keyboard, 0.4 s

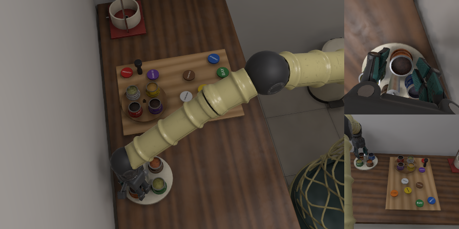R -193 1294 453, 1 100 0, -82 0 58, 64. Base. Camera 1341, -4 87 50, 100 5 0

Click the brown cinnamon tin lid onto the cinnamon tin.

> d2 r57 w7
